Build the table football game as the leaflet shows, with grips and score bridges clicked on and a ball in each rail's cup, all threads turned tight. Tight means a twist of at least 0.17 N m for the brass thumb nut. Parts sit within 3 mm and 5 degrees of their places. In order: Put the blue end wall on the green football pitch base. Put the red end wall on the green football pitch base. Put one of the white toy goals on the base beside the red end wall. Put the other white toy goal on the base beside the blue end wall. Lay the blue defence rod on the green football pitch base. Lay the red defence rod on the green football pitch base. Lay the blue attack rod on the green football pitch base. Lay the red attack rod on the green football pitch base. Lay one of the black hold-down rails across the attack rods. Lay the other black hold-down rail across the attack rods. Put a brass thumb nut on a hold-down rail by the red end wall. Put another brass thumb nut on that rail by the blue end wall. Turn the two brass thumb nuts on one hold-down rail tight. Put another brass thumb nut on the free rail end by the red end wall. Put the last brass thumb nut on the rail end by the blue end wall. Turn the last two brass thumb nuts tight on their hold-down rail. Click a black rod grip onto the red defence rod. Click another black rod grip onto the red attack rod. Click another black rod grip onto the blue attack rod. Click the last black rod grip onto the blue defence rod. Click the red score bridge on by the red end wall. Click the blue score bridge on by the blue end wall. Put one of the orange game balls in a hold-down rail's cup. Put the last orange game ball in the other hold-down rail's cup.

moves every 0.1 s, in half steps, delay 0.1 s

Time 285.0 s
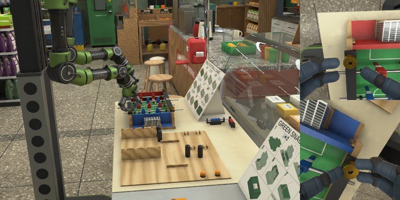C518 R466663722495600496419494442016t500483630i512515630m488516631e397589652 L459656812500600500600500496031t500525629i512476631m488477631e379587754

hold
hold
Rm500495498 L497500499500496500500
Rt500503498i500498499m500497499 L499504498500476500500
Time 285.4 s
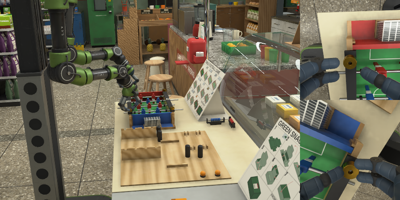C518 R466663722495600496419494442016t500483630i512515630m488516631e397589652 L459656812500600500600500496031t500525629i512476631m488477631e379587754

Rt500499500i500501500m500501500 L499510498500456500500
R497498499504500494500t500498500i500502500m500502500 L501518497500444500500
R498498501509500490500t500502499i500500501m500499499 L499526498502446499500t500496500i500505500m500505500
Rt500505498i500498500m500496499 L501528497501462497500t500495500
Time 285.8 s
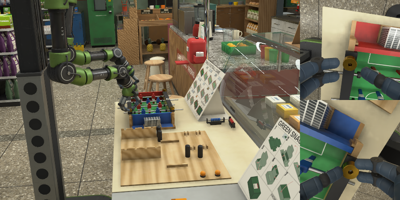C518 R466663722496600497419495442018t500481630i512516630m488517631e397589651 L459658812499600500598501518031t500525629i512476631m488477631e377587753

R500498500504500494500t500507497i500496499m500494498 L499524498t500495500i500505500m500505500
Rt500507496i500495498 L497516499t500495500i500505500m500506500
R499498498501506497500i500496498 L498508501500506500500t500495500i500505500m500505500
R497498499500536500500 L497502499501536502500t500500501i500506500m500506500
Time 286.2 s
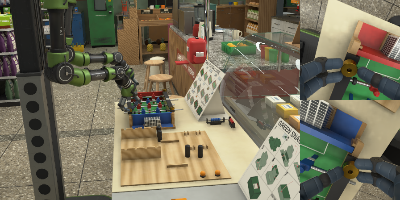C518 R466663722500600500419500442016t500482630i512515630m488516631e395589649 L459663812500600500594500534019t500519629i512482631m488483631e376587754

R499498498500568500500 L497500499501568502500t500501500i500503500m500500499
R499498498500596500500 L499500498500596500500t500497498i500501498m500502498
R499498498500618500500 L500500500499618498500t500493496i500502498m500503498
R499498498499632498500 L499500498499632498500t500491496i500504497m500504498
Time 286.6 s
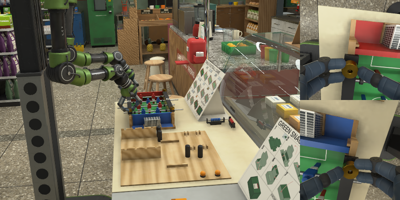C518 R466663722499600500404499472016t500482629i512515630m488516631e398589651 L459663811499600500600501501017t500519630i512485631m488485631e380587755

R499498498499640498500 L499498498499640498500i500504498
R499498498499642498500 L499498498497644499500t500493497
R499498498499644498500 L499498498498644501500m500505498
R499498498500630500500t500504498i500497499m500496498 L499498498498630501500t500496498i500503499m500503499
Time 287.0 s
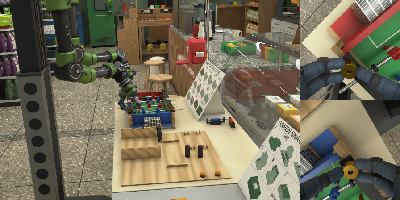C518 R466663722499600501415499553016t500483629i512515630m488516631e405589660 L459663811500600501567501426016t500517629i512484631m488485630e389589762

R499498498498586501500t500501500i500499500m500499500 L499498498498586501500t500499500i500501500m500501500
R499498498498540501500t500499500i500501500m500501500 Lt500501500i500499500m500499500
R499498498498512501500t500497500i500502500m500503500 L499498498498512501500t500503500i500497500m500498500
R499498498500490500500t500497500i500503500m500503500 L499498498500490500500t500503500i500496500m500497500
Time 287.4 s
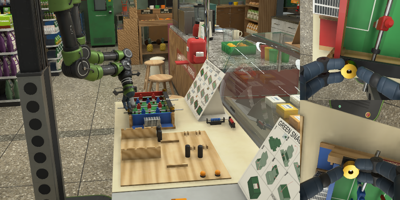C518 R466663722500600500459500591017t500482630i512516630m488517631e410588668 L459663811501600500514500401017t500518629i512484631m488484630e395589769

R500500500501442502500 L500498500501444502500m500497500
R498500501501396502500 L499500498501396502500
R497500499500368500500i500502500m500501500 L499498498500368500500m500498500
R497498497501360497500 L497498497499358498500
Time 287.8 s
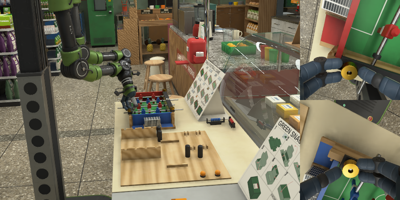C518 R467663722499600500435499576023t500479630i512518630m488520631e408589665 L459663812499600501541501409023t500521629i512480631m488481631e393589767

R497498497501356497500 L497496497501356497500
R497498499502360499500 L499496498501360497500
R500498500503374497500 L500498500501374497500
R503498501503388497500 L500498500501388497500
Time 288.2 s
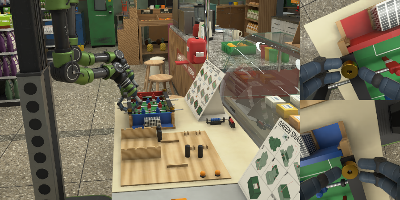C518 R466663722499600499400499499024t500479630i512520630m488520631e400589654 L459663811499600499596501473024t500521629i512480631m488480631e383588757

R500498500503410497500t500505500i500495500m500495500 L500498500504410498500t500495500i500505500m500505500
R500498500504444498500 L500498500504444498500
R500498500t500505500i500495500m500495500 L500498500t500495500i500505500m500505500
R500500500502492499500t500500499i500495500m500499499 L500498500502492499500t500501500m500505500
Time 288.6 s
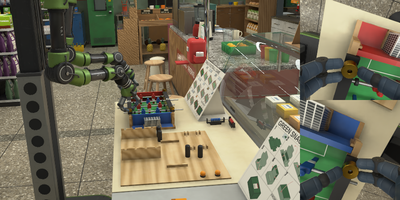C518 R467663722500600500417500445019t500481630i512517631m488517631e396589650 L459663811499600499595501530018t500518630i512483631m488483631e377587754

R497500499500510500500t500502499i500499500m500498499 L497498499500510500500i500500499m500505500
R497500499500544500500t500505497i500498498m500496498 L497500499500544500500t500497499i500502499m500500499
R499500498500576500500t500507496i500497498m500495498 L500500500500576500500t500493497i500503498m500501498
R499500498500604500500t500506497i500498499m500496498 L500500500500604500500m500500499
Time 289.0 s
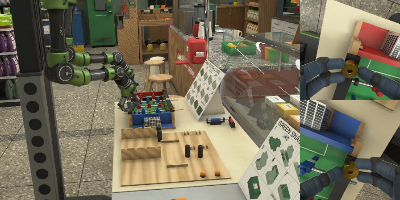C518 R466663722500600500414500450017t500481630i512515631m488516631e396589650 L459663811499600500597501525017t500519630i512484631m488486631e377587754

R499498498500622500500 L499500498499622498500i500504498m500502499
R499498498499636498500i500498499 L499498498499636498500m500503499
R499498498499642498500t500506497 L499498498499642498500t500494497i500505498
R499498498499644498500t500507497i500497498m500495498 L497498499497644499500t500493497
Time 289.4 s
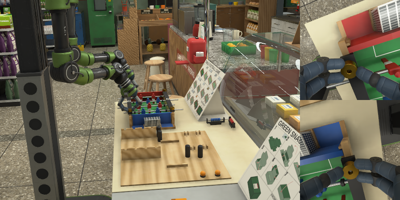C518 R466663722499600501402499518016t500482629i512515630m488516631e401589655 L459663811499600501590501456015t500517629i512484631m488485630e385588758

R499498498500644500500 L497498499497644499500i500506498m500504498
R499498498498616501500t500503499i500498499m500497499 L499498498496620502500t500497498i500503499m500502499
R499498498498570501500t500499500i500499500m500499500 L499498498496572502500t500501500i500500501m500500501
R500498500498530501500t500498500i500501500m500501500 L499498498498532501500t500502500i500498500m500499500
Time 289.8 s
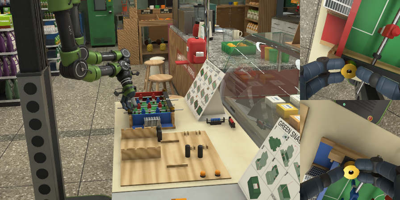C518 R466663721500600501449499586016t500483629i512516630m488517631e409589667 L459663811501600501527501404015t500517629i512484631m488485630e394589768

Rt500497500i500502500m500503500 Lt500503500i500497500m500497500
R500498500501476502500t500497500i500503500 L499498498500478500500t500503500i500496500m500496500
R499500498501428502500 L499500498500428500500i500497500
R497500499500386500500 L499500498500386500500m500498500
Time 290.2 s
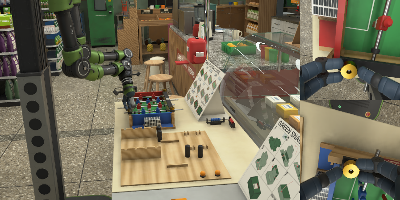C518 R467663722500600500457500590022t500480630i512518631m488519631e410588669 L459663811501600500516500401021t500520630i512481631m488482631e395589769

R497500497501364497500 L499498498500364500500m500498500
R497498497501356497500 L497496497500356500500
R497498499502356499500i500501500 L497496497500356500500
R500498500501364497500 L499498498501364497500
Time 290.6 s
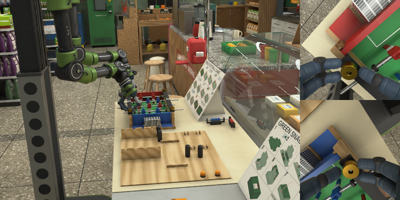C518 R466663722499600500407499536024t500479630i512519631m488520631e403589658 L459663812499600500580501440024t500521630i512479631m488480631e387589761

R502498499503380497500 L500498500503380497500
R500498500503392497500t500501500i500499500m500499500 L500498500503392497500t500499500i500501500m500501500
R501498502504418498500t500505500i500495500m500494500 L500498500503420497500t500495500i500506500m500505500
R501498502504452498500 L502498499503454497500
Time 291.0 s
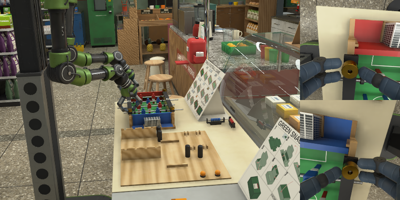C518 R466663722499600499408499460024t500479630i512520631m488520631e397589650 L459663811499600499599501513024t500521630i512479631m488479631e379587754

Rt500501500i500495500m500494500 L500498500502482499500t500495500i500506500m500505500
Rt500499499i500498500m500499499 Lt500500499i500501499m500505499
Rt500504498i500498499m500497498 L498500501500498500500t500501499m500505500
Rt500507497i500497498m500496497 L500500500t500497499i500502499m500501500
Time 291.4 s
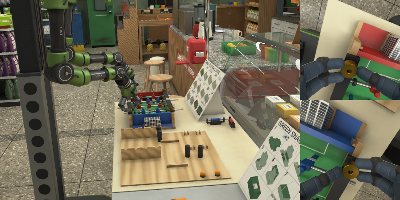C518 R467663722500600500419500442018t500480630i512516631m488516632e395589649 L459663812500600500594500533017t500518630i512483632m488485631e377587754

Rt500508496i500496497m500494497 Lt500494498i500504499m500501499
Lt500492497i500505498m500503498
Ri500495497 Li500506497m500504497
Rt500506497
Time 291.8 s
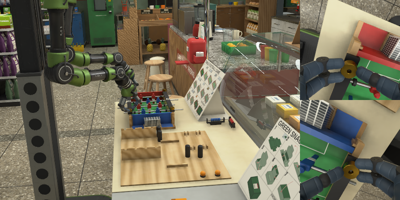C518 R467663722500600501419500442017t500482629i512516631m488516631e395589649 L459663812500600500594500534016t500517630i512483631m488485631e377587754

hold
hold
R497500499500534500500 L498500501500536500500
R497498499500570500500 L497500499500570500500
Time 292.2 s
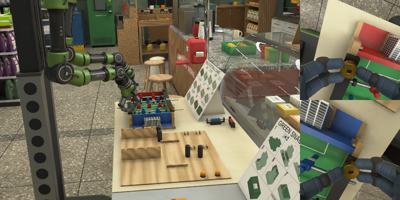C518 R467663722500600501419500442017t500482629i512516631m488516631e395589649 L459663812500600500594500534015t500517630i512483631m488485631e377587754

R497498499500598500500 L497500499500598500500
R497498499499618498500 L497500499499618498500t500493496i500507497m500505497
R497498499499634498500 L497500499499634498500
R497498499499642498500 L497500499499642498500m500505498
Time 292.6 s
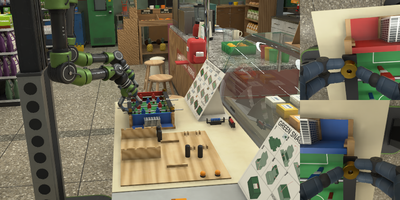C518 R466663722499600501401499489016t500482629i512515630m488516631e399589652 L459663811499600500598501483015t500517630i512483631m488485630e382588756

R497498499497644499500 L498500501497644499500
R497498499498644501500 L496500502497644499500
R497498499498630501500t500504498i500498499m500496498 L496498502496630502500t500496498i500504499m500503499
R497498499498588501500t500501500i500499500m500499500 L498498501496586502500t500499500i500501500m500501500
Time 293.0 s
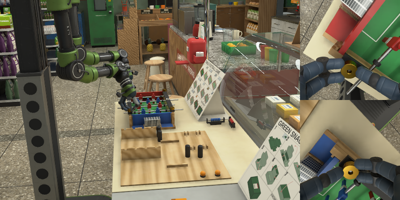C518 R466663722500600502428499570016t500482629i512515630m488516631e407589663 L459664811500600501550501413015t500517629i512483631m488485630e391589765

Rt500499500i500501500m500501500 L498498501498542501500t500501500i500499500m500499500
R497498499498514501500t500498500i500502500m500503500 Lt500502500i500497500m500497500
R497498499498490501500t500497500i500504500m500503500 L497500499500490500500t500503499i500495500m500495500
R500500500500444500500 L499500498498444501500i500497500
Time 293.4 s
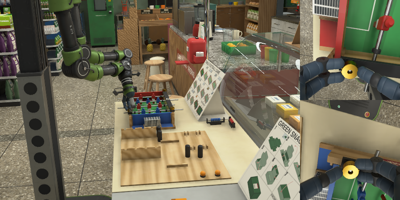C518 R466663722500600501460499591019t500480630i512516630m488517631e410588668 L459663812500600501514501401018t500519630i512482631m488485630e396589769

R500500500500398500500 L502500499498398501500i500498500
R499500498499368498500 L502498499500368500500
R498498496499358498500i500501500m500502500 L498496496500360500500
R498498496501356497500 L496496495502358499500m500499500
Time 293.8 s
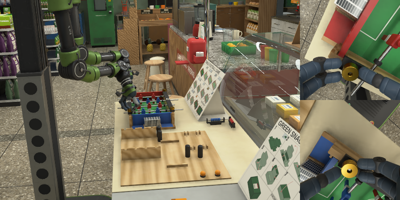C518 R467663722499600500421499561024t500478630i512519631m488519631e406589662 L459664812499600500560501420024t500521629i512479631m488481631e391589765

R498498496501362497500i500501500m500501499 L498496496501362497500
R499498498503376497500 L499498498503374497500
R500498500503388497500 L500498500503388497500
R501498502504410498500t500505500i500495500m500495500 L500500500503410497500t500496500i500506499m500505500
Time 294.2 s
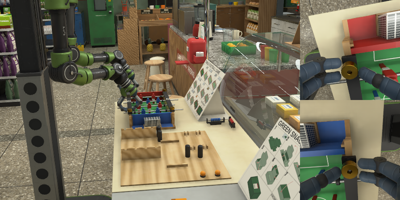C518 R466663722499600499402499481025t500478630i512520631m488521631e398589652 L459663812499600499600501492025t500521629i512479631m488480631e381588756

R503498501503444497500 L501498502501444497500
Rt500503500i500495500m500495500 Lt500496500m500505500
R499500498500492500500t500499500i500499500m500495500 L500498500502492499500t500501500i500505500m500505500
R497500499500510500500t500502499i500499499m500499499 L499500498503510501500t500499499i500501499m500502499
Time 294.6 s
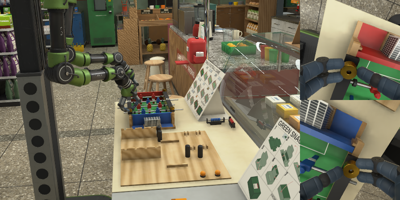C518 R467663722500600500418500443018t500481630i512517631m488517631e396589649 L459663812500600499595500533018t500518629i512483631m488483631e377587754

R497500499500544500500t500505497i500497498m500498498 L499500498501544502500t500496498i500503498m500503498
R499500498500576500500t500507497i500496498 L500500500500576500500t500493496i500504497m500504497
R499500498500602500500t500506497i500498499 L500498500500604500500m500503498
R499500498500622500500i500498499 L500498500499624498500t500494497m500504498
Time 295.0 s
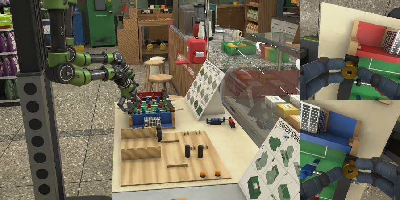C518 R466663722500600500408500461017t500481630i512516630m488516630e397589650 L459664812499600500599501512016t500518629i512484630m488485630e379587754

R499500498500636500500i500497499m500497499 L500498500499636498500
R498498496499642498500t500506497 L499498498499642498500
R497498497499644498500t500507497i500496499m500496499 L499498498497644499500
R497500499498644501500 L498498501498646501500
